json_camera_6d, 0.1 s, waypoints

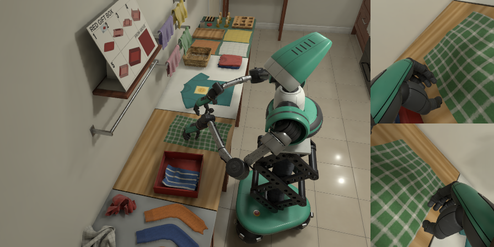R 110 -65 1857, 7 72 69, -99 -1 11, 29, tips 15 25 124, 21 68 125, 4 68 125, -12 69 122, -27 71 109. L 45 81 1703, 5 73 68, 91 25 -34, 28, tips 15 -25 125, 21 -68 125, 4 -69 125, -12 -69 121, -28 -71 109. Base. Camera 1303, -6 -73 -68
{"right": {"position": [0.110, -0.065, 1.857], "rotation": [-0.087, 0.691, -0.718, -0.994, -0.013, 0.108], "gripper": 0.029, "thumb": [0.015, 0.025, 0.124], "index": [0.021, 0.068, 0.125], "middle": [0.004, 0.068, 0.125], "ring": [-0.012, 0.069, 0.122], "little": [-0.027, 0.071, 0.109]}, "left": {"position": [0.045, 0.081, 1.703], "rotation": [0.414, -0.635, 0.652, 0.909, 0.247, -0.336], "gripper": 0.028, "thumb": [0.015, -0.025, 0.125], "index": [0.021, -0.068, 0.125], "middle": [0.004, -0.069, 0.125], "ring": [-0.012, -0.069, 0.121], "little": [-0.028, -0.071, 0.109]}, "base": [0.000, 0.000, 0.000]}

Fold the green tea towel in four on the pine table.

{"right": {"position": [0.112, -0.038, 1.881], "rotation": [-0.078, 0.689, -0.720, -0.995, -0.008, 0.101], "gripper": 0.029, "thumb": [0.015, 0.025, 0.124], "index": [0.021, 0.068, 0.125], "middle": [0.004, 0.069, 0.126], "ring": [-0.012, 0.069, 0.122], "little": [-0.028, 0.072, 0.110]}, "left": {"position": [0.051, 0.107, 1.729], "rotation": [0.417, -0.634, 0.651, 0.908, 0.253, -0.335], "gripper": 0.029, "thumb": [0.015, -0.025, 0.125], "index": [0.021, -0.068, 0.125], "middle": [0.004, -0.069, 0.125], "ring": [-0.013, -0.069, 0.121], "little": [-0.028, -0.071, 0.109]}, "base": [0.000, 0.000, 0.001]}
